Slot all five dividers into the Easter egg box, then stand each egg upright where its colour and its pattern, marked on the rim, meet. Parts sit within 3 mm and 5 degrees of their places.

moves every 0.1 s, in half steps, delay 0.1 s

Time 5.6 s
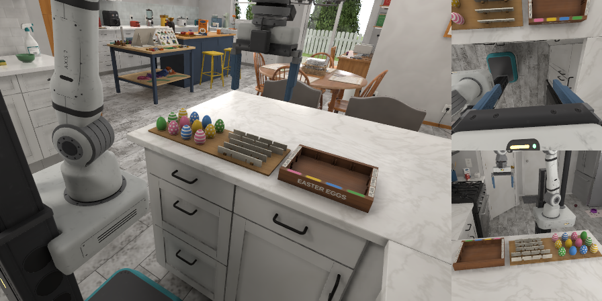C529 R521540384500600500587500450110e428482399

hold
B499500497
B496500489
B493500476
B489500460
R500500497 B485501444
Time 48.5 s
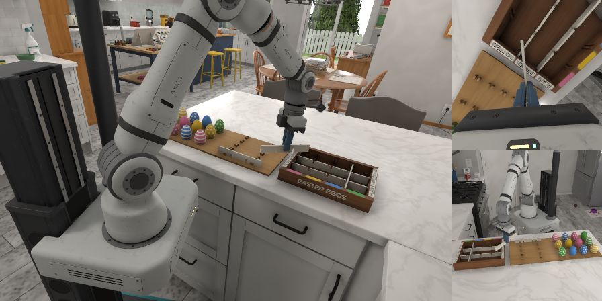C529 R560604441497600497526497403003e496496398

R562500472500460503500
R562500472500460503500
R561500473498458501500
R561500473500458503500
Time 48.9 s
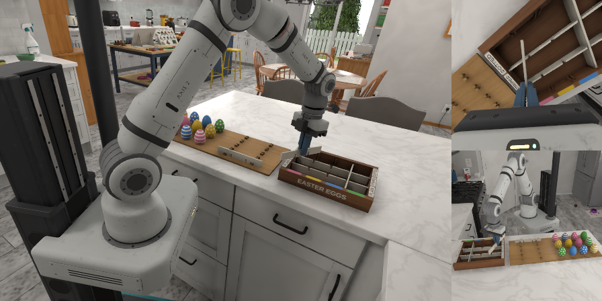C529 R573604435496600495552498415003e504500397

R561500473500460503500
R561502473500460503500
R558500473500462503500
R550500476500466503500
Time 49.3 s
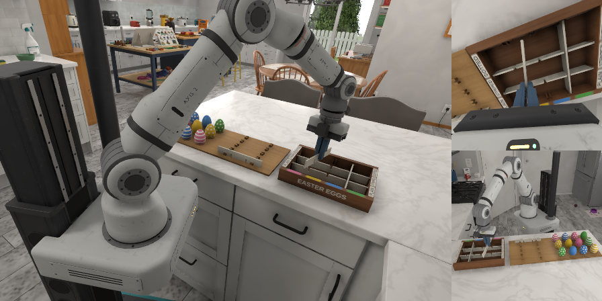C529 R585604429495600494574500433003e512506397

R543500480498472501500
R531500487500480500500
R519498492500488500500
R507500496500494500500
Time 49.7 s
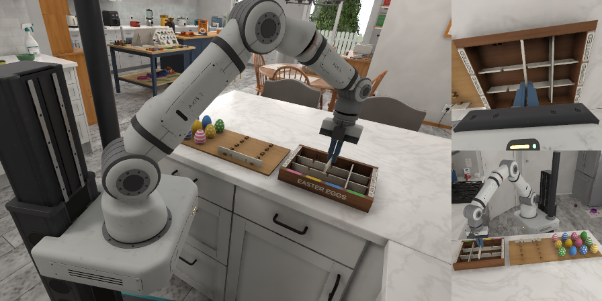C529 R592604426495600494584500445003e516509396

R503500500
R500500500
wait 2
R498502501
R498508501500498500500
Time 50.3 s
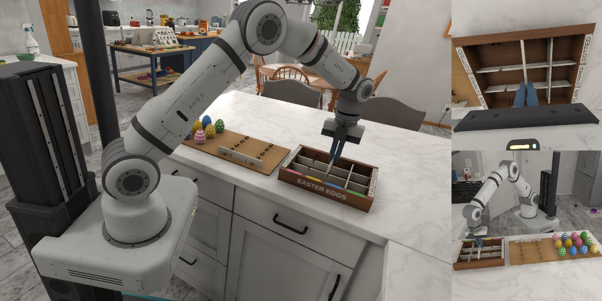C529 R593604426495600493584500446003e516509396

R500516500
R500518500
R501514502502500499500
R501510504503500497500
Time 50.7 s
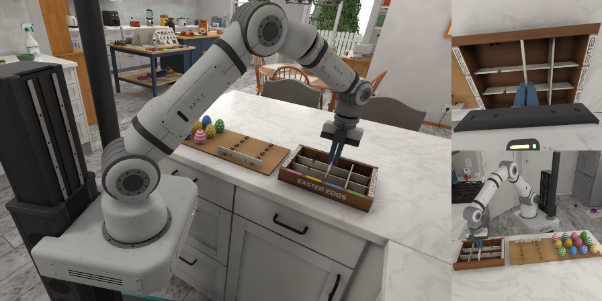C529 R593607426496600493585500447003e517510396

R501510502506500495500
R500514500509500495500
R500522500509500495500
R500528500
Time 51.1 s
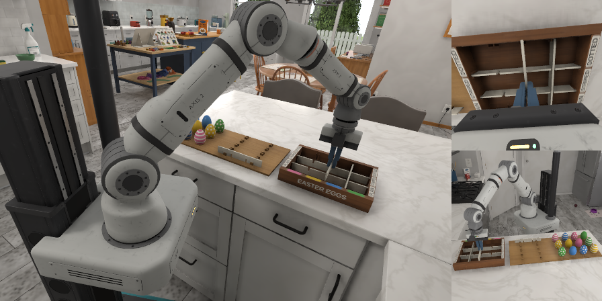C529 R593610426499600499585500447003e516509395

R500528500503500497500
R500526500
R500518500
R500512500
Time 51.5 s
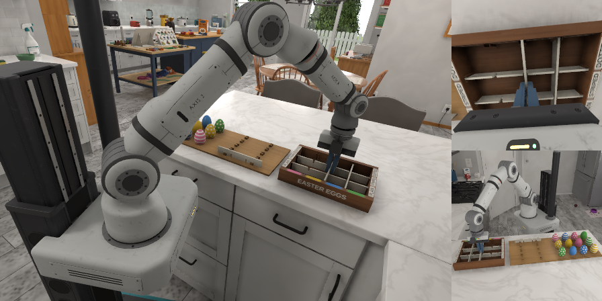C529 R593615426500600500585500447003e518510395

R500506500
R500504500500500500516
hold
R500502500
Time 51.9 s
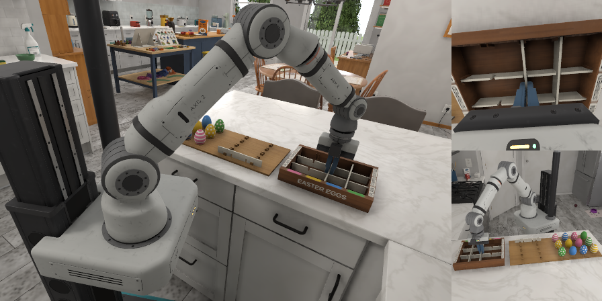C529 R593616426500600500585500447010e518511396

hold
hold
hold
R500478500
R497458500
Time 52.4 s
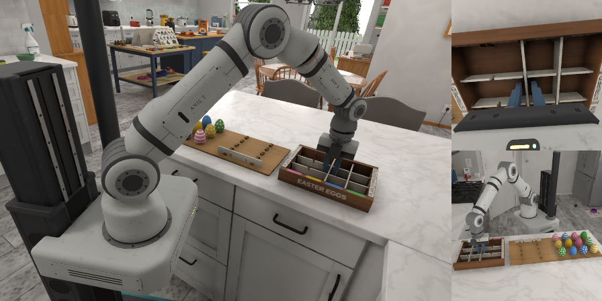C529 R593616426500600500585500447019e518511395

R490446503500506500500
R478452505500512500500
R465468511500522500500
R452484514500530500500
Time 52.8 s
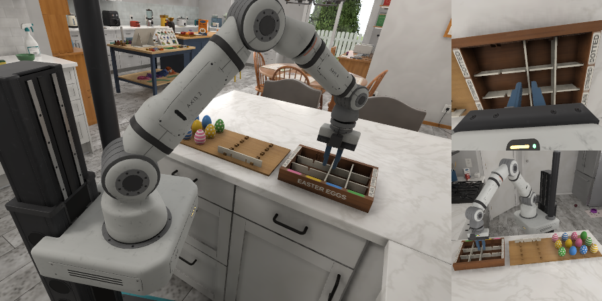C529 R589606427500600500580500440019e512505394

R440496519500536500500
R436500520500538500500
R434502518498540501500
R434502518500540500500
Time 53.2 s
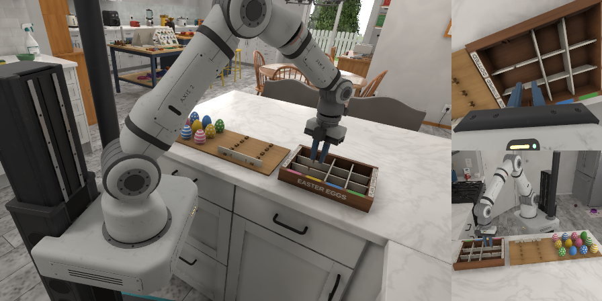C529 R578606431500600500564500423019e504500395

R434504518501540502500
R434502518501540502500
R436502520500540500500
R436502520500540500500
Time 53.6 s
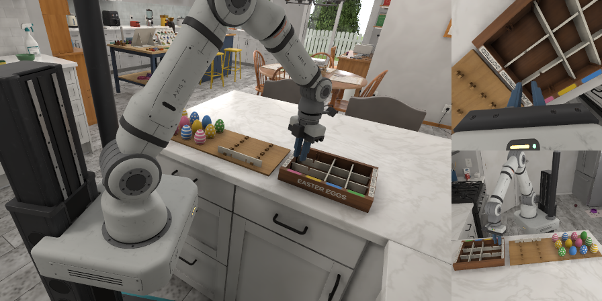C529 R565606434500600500540500408019e496495395

R433504519500540500500
R434502518500540500500
R434504518501540502500
R436502520501540502500
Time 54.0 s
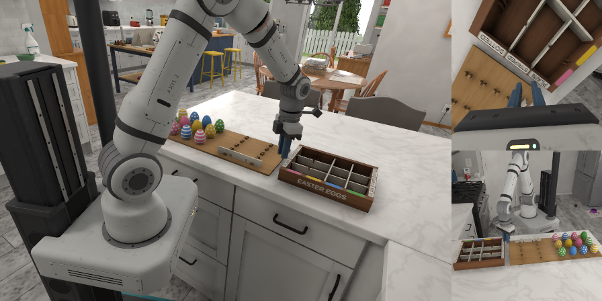C529 R551607438501600500512500401019e489492395

R434502518500540500500
R436502520500538500500
R434502518501538502500
R436504520501540502500
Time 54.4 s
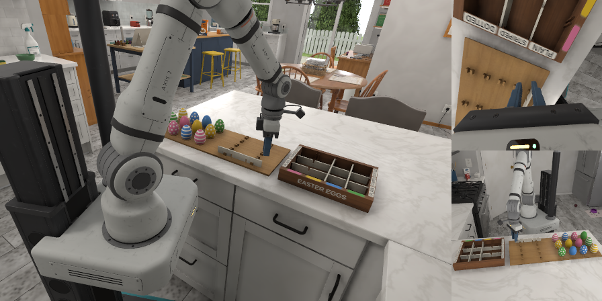C529 R538608442501600500484500401019e482489395

R436504520500540500500
R437502518498538501500
R445502515498534501500
R455502511501528502500
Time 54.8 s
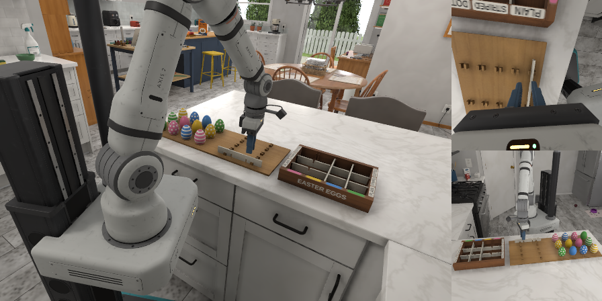C529 R525608446500600500458500409019e476488395

R469500510501520502500
R481500505500512500500
R491500502500506500500
hold
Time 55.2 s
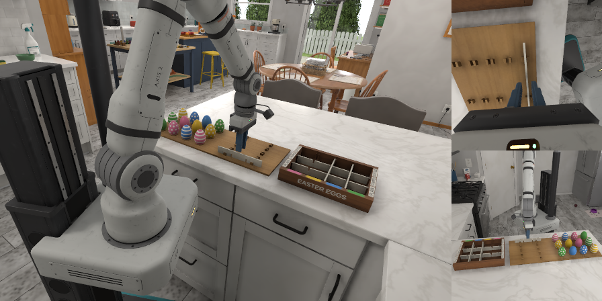C529 R519609448500600500446500416019e474487395

R500500500
hold
hold
hold
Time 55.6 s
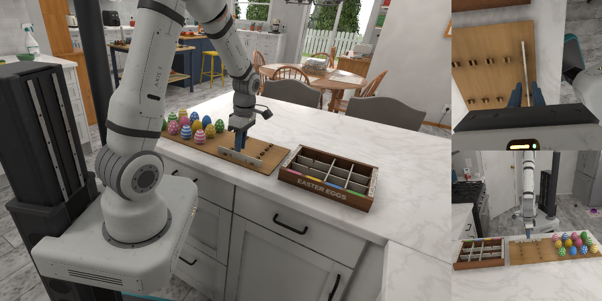C529 R519609448500600500446500416019e474487395

R500512500
R500526503
R498534501
R500532500
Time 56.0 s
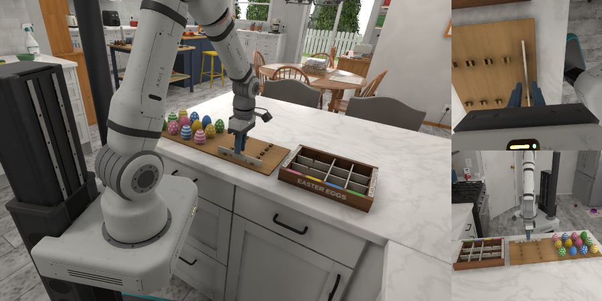C529 R519613448500600500446500416019e476488398

R499524498
R500514500
R500506500
hold
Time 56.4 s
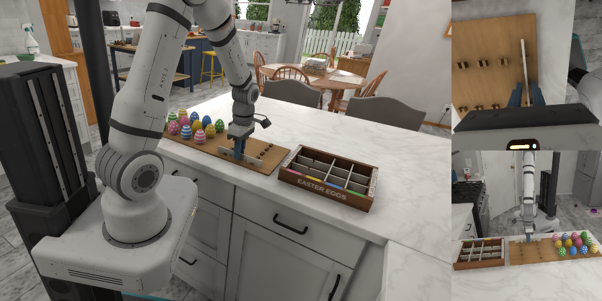C529 R519617448500600500446500416019e478489399

hold
R500500500500500500481
hold
hold
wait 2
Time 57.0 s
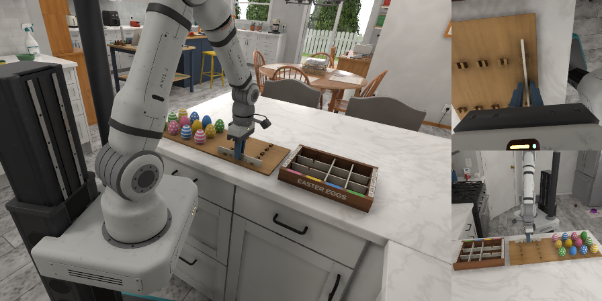C529 R519617448500600500446500416005e478489400

hold
hold
hold
R500480500
R501462502
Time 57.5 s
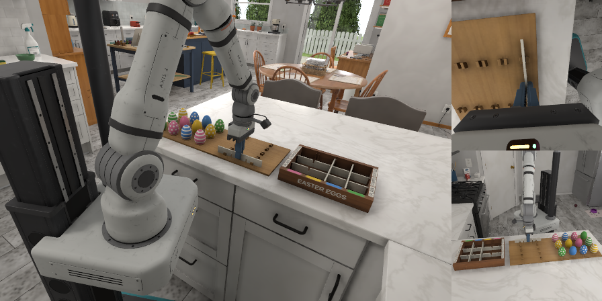C529 R519617448500600500446500416003e477489399

R504446499500498500500
R510444497500492500500
R523454494500482500500
R535472492498474501500
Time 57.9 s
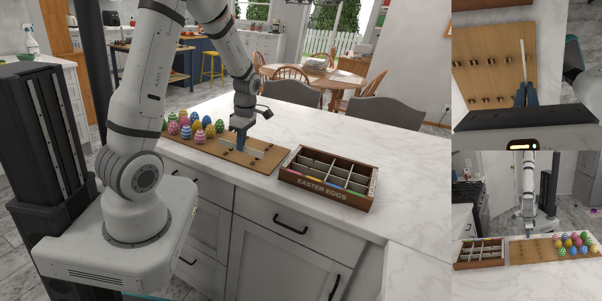C529 R520606448500600500449500414003e474487393

R546488490498468501500
R554496489498462501500
R554500486498460501500
R554500486498458501500
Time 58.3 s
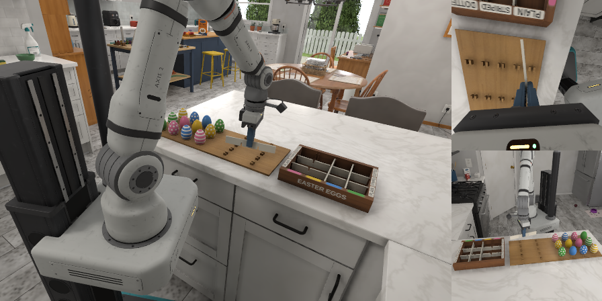C529 R530603445499600500472499404003e478488394

R555500488498460501500
R555500488498460501500
R554502486498460501500
R555500488498458501500
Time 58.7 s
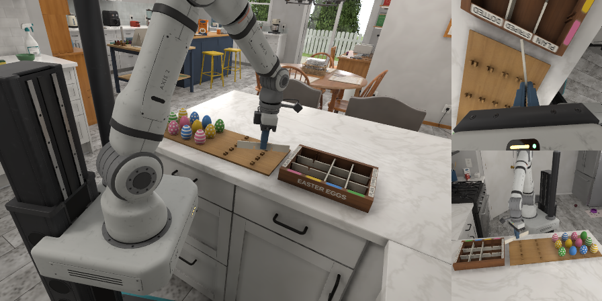C529 R541604443498600498500498400003e485491396

R555500488498458501500
R555500488498460501500
R554500486498460501500
R554500486498460501500
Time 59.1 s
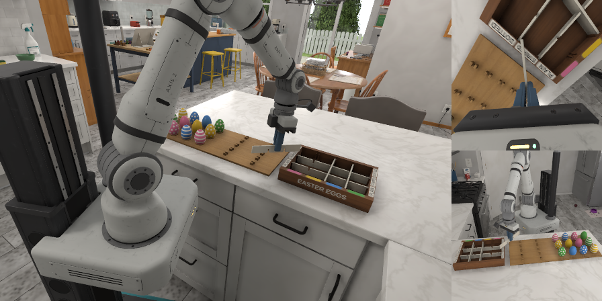C529 R552604440497600497529497404003e492494397

R555500488500460503500
R555500488500460503500
R555500488500458503500
R554500486500458503500
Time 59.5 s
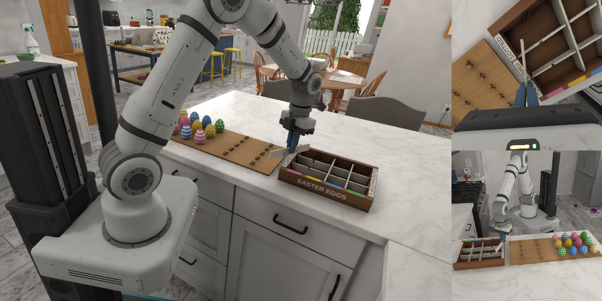C529 R564604438497600495555498417003e499498398

R554500486500460503500
R554500486500462503500
R546500490500466503500
R538500492498472501500
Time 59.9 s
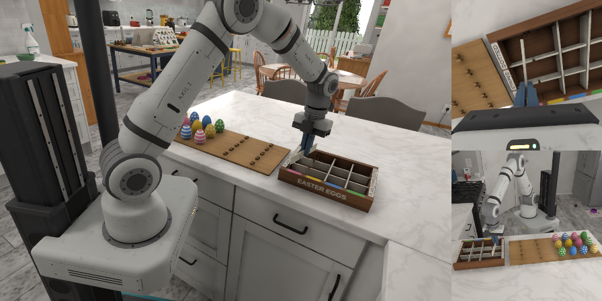C529 R575604435496600494576500436003e506502398

R526500494500480500500
R517500496500486500500
R509500498
hold
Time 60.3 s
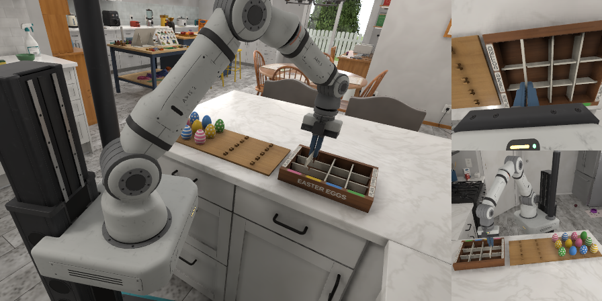C529 R580604434496600493584500446003e508504399

hold
hold
hold
R499502498
R499508498
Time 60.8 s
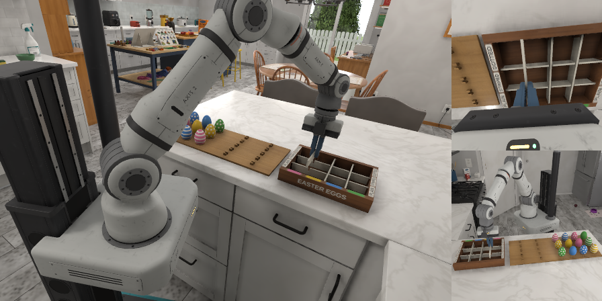C529 R580604434496600493584500446003e508504399

R499514498
R500518500
R501516502
R503512503502500499500
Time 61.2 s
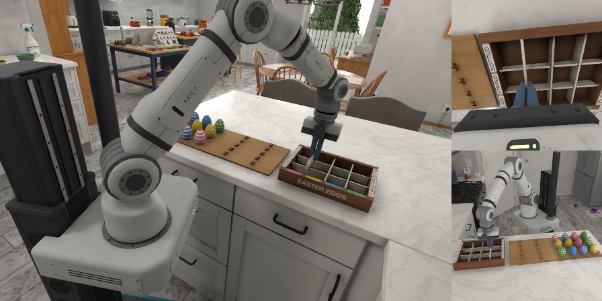C529 R580607434496600493584500446003e509505399

R501510502506500495500
R500512500511500494500
R499520498509500495500
R499526498506500498500
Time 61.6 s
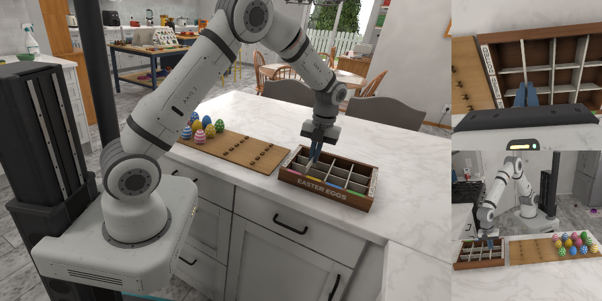C529 R580610434499600499584500446003e509504398

R499528498503500497500
R500526500
R500520500
R500514500
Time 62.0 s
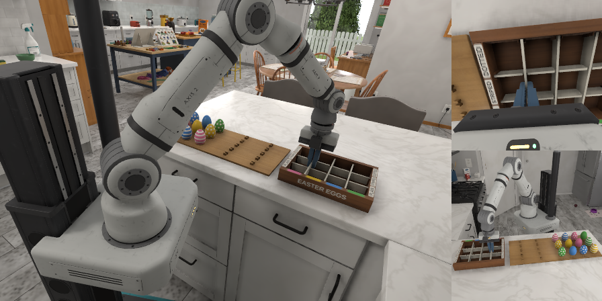C529 R580615434500600500584500446003e510505398

R500508500
R500504500500500500516
hold
hold
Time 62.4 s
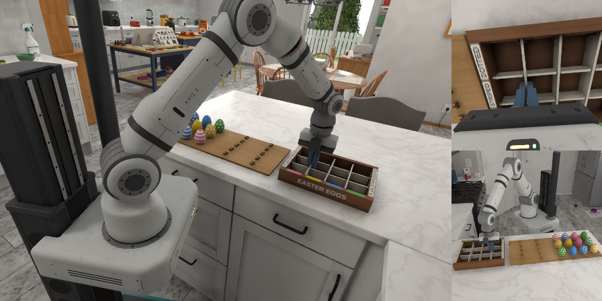C529 R580617434500600500584500446011e511506399

hold
hold
hold
R498478501
R498456501
